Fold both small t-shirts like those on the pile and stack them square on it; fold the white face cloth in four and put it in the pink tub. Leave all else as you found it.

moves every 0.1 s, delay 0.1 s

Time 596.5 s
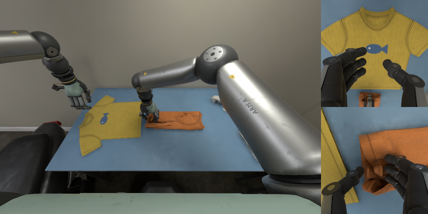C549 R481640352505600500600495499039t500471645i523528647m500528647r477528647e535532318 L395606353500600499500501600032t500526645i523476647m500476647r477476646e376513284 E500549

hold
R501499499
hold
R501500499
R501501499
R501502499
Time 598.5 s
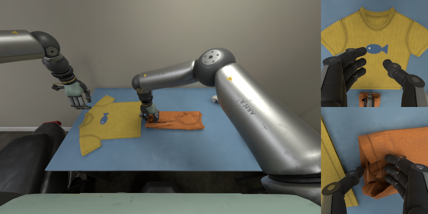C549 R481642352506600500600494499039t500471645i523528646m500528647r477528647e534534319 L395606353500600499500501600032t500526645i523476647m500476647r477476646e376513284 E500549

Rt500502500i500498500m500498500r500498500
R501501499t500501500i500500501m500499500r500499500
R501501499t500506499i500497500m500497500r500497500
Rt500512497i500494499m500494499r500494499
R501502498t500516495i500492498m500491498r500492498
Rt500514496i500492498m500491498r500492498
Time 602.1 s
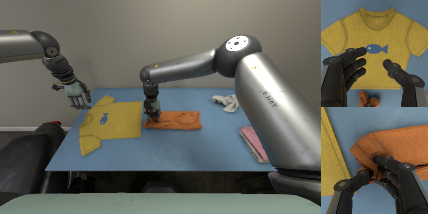C549 R485632352498600500600502500002t500493642i523506645m500513647r477504644e547527319 L395606353500600499500501600032t500526645i523476647m500476647r477476646e376513284 E500549

R511485499500500503500
R513486499500500504500i500497499r500499500
R516487499500500505500
R518487499500499505500r500499500
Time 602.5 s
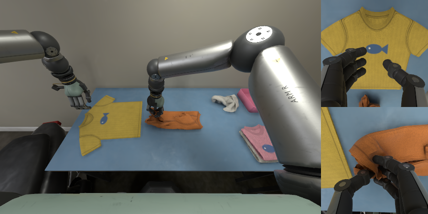C549 R490625352493600500600507500002t500494643i523506645m500513647r477504644e556522319 L395606353500600499500501600032t500526645i523476647m500476647r477476646e376513284 E500549

R521486499500499505500t500509496
R524486499500500505500
R526486499499500505500m500488496
R526487499499500505500t500510495
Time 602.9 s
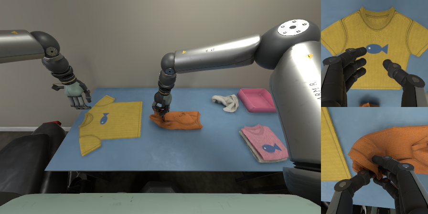C549 R498620352485599500599515501002t500494643i523505644m500513647r477503644e570520317 L395606353500600499500501600032t500526645i523476647m500476647r477476646e376513284 E500549

R526488499500500505500r500499499
R525489499500500505500r500499500
R523490499500500505500
R522490499500500505500
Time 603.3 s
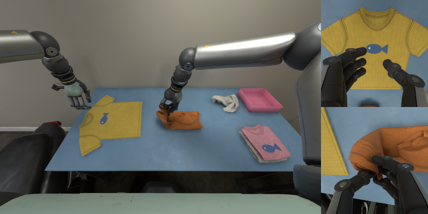C549 R508614352478598500598522501001t500494643i523504644m500513647r477503644e584518312 L395606353500600499500501600032t500526645i523476647m500476647r477476646e375513284 E500549

R519492499500500504500i500498499
R515494499500500504500
R511495499500500504500
hold
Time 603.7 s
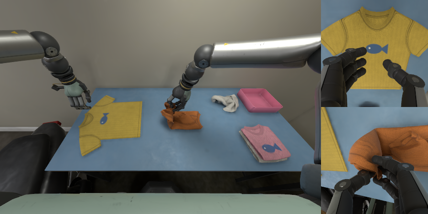C549 R516611352471596500596529501001t500494643i523504644m500513647r477502644e595519308 L395606353500600499500501600032t500526645i523476647m500476647r477476646e375513284 E500549

hold
hold
hold
hold
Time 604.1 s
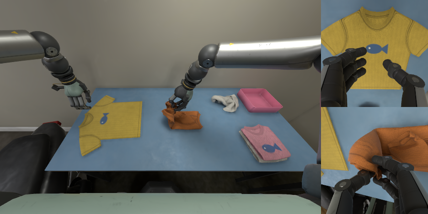C549 R517610352470595500595530501001t500494643i523504644m500513647r477502644e597519307 L395606353500600499500501600032t500526645i523476647m500476647r477476646e375513284 E500549

hold
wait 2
R505501499500500504500
R510502499500500507500
R515503499500500508500
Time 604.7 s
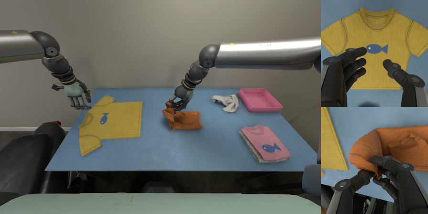C549 R518611352467595500595533501001t500494643i523504644m500513647r477502644e599520306 L395606353500600499500501600032t500526645i523476647m500476647r477476646e376513284 E500549

R517503499500501508500
R518504499500501508500e521510488
R519505499500500508500
R521505499501500508500
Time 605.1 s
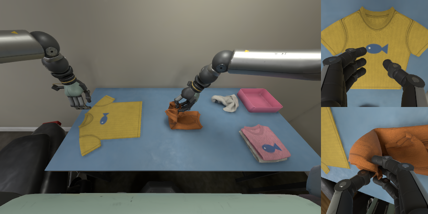C549 R524613352456590500590544500001t500494643i523504644m500513647r477502644e609525301 L395606353500600499500501600032t500526645i523476647m500476647r477476646e375513284 E500549

R522506499501500508500
R521506499500500508500
R521507499500500508500
R519507499500500507500
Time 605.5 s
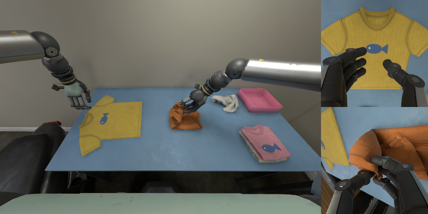C549 R533615352446584500584554500001t500494643i523504644m500513647r477502644e618531294 L395606353500600499500501600032t500526645i523476647m500476647r477476646e375513284 E500549

R516507499500500507500
R515507499500500506500
R515509499500500505500
R514511499500500505500
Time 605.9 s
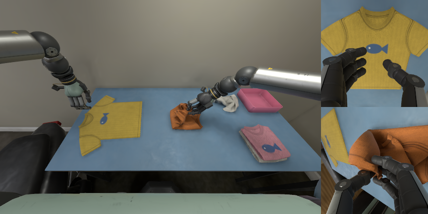C549 R540618352437578500578563500001t500494643i523504644m500513647r477502644e624536289 L395606353500600499500501600032t500526645i523476647m500476647r477476646e375513284 E500549

R514512499500500505500
R514513498500500504500
R513514499500500504500
R512513499500501505500
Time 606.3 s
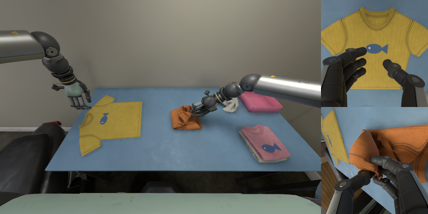C549 R546624352432573500573568500001t500494643i523504644m500513647r477502644e627540286 L395606353500600499500501600032t500526645i523476647m500476647r477476646e375513284 E500549

R512513499501501505500
R511512499501500504500
R509511499500500504500
R507509499500500504500
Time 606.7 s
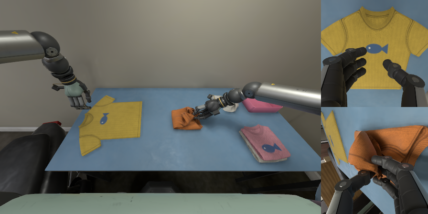C549 R551630352427568501568573500001t500494643i523504644m500513647r477502644e628545284 L395606353500600499500501600032t500526645i523476647m500476647r477476646e375513284 E500549

R506506498500500504500r500499500
R504503499500500503500
hold
R500499499
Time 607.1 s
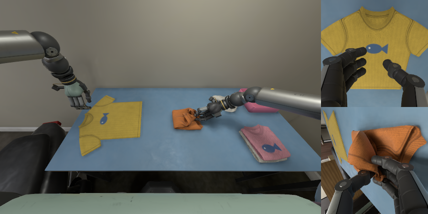C549 R553633352423564500564577500001t500494643i523504644m500513647r477502644e629547283 L395606353500600499500501600032t500526645i523476647m500476647r477476646e375513284 E500549

hold
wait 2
R499499499
R498499500
hold
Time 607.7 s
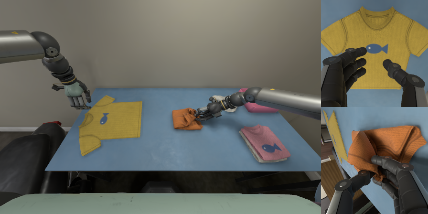C549 R553633352423564500564577500001t500494643i523504644m500513647r477501644e629547283 L395606353500600499500501600032t500526645i523476647m500476647r477476646e375513284 E500549

R500499499
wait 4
R500498499t500507496i500499500m500489496r500501500
R501498499t500499500i500505502m500495498r500507502
R501498499t500495502i500506502m500497499r500508502
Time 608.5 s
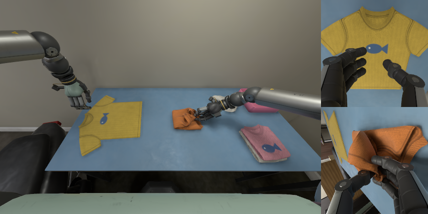C549 R553633352423564500564577500001t500494643i523504644m500513647r477501644e629547284 L395606353500600499500501600032t500526645i523476647m500476647r477476646e375513284 E500549

R501497499t500490502i500510502m500501499r500511502
R501497499t500493502i500505501m500498499r500505501
R502497499t500491502i500506501m500502500r500506501
R502497499t500497500i500502500m500501500r500502500
